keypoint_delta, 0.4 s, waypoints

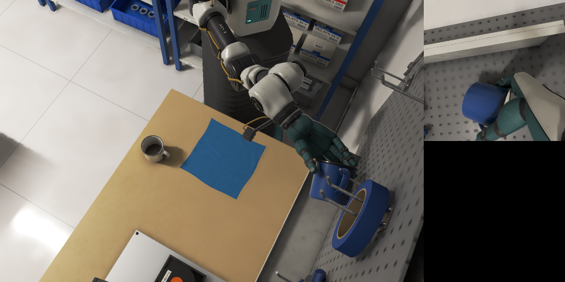R 243 807 276, 24 -34 -91, 76 65 -4, 92, tips 15 -6 125, 21 101 125, 4 101 125, -13 101 122, -28 99 105. Camera 1543, 0 92 40, 100 0 0

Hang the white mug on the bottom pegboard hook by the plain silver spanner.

R498502510497497500504503500t500500500i500500500m500500500r500501500l500502499
